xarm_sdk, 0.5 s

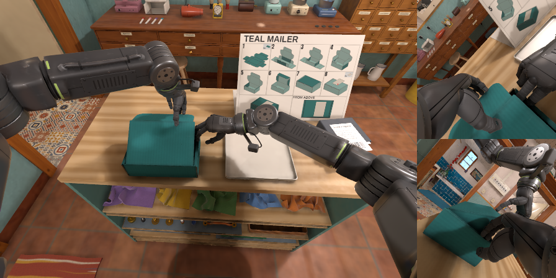R 530 14 899, 7 54 -84, 10 83 54, 21, tips 12 22 105, 20 56 105, 6 57 105, -8 34 55, -18 33 50. L 568 86 962, -28 4 -96, -95 12 28, 60, tips 12 -3 104, 17 -76 105, 4 -76 105, -11 -76 102, -23 -77 91. Base. Head 0 50. Camera 130 -2 1379, 64 0 -77, 0 -100 0
right.set_servo_cartesian([529.5, 14.0, 898.8, 147.2, 0.0, 173.0])
right.set_gripper_position(225)
right.move_thumb(12.5, 22.5, 104.7)
right.move_index(19.9, 55.8, 105.5)
right.move_middle(5.7, 57.1, 104.7)
right.move_ring(-8.1, 34.0, 55.2)
right.move_little(-18.1, 33.1, 49.9)
left.set_servo_cartesian([568.3, 86.5, 962.2, 163.6, 0.3, -97.3])
left.set_gripper_position(636)
left.move_thumb(12.5, -3.1, 104.2)
left.move_index(17.3, -75.9, 105.2)
left.move_middle(3.8, -76.1, 105.0)
left.move_ring(-10.5, -76.0, 102.2)
left.move_little(-23.4, -77.0, 90.8)
base.move(0.0, 0.0, 0.0)
head.move(-0.1, 50.0)

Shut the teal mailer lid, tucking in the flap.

right.set_servo_cartesian([529.3, 15.5, 891.9, 147.9, 0.0, 173.0])
right.set_gripper_position(226)
right.move_thumb(12.6, 22.4, 104.7)
right.move_index(20.0, 56.5, 105.8)
right.move_middle(5.7, 55.8, 105.4)
right.move_ring(-8.1, 34.2, 54.4)
right.move_little(-17.9, 33.1, 49.3)
left.set_servo_cartesian([552.3, 87.9, 943.3, 152.7, 0.1, -97.4])
left.set_gripper_position(630)
left.move_thumb(12.6, -3.2, 104.2)
left.move_index(17.0, -75.3, 105.2)
left.move_middle(3.3, -76.1, 105.1)
left.move_ring(-10.5, -76.2, 102.2)
left.move_little(-23.3, -77.2, 90.7)
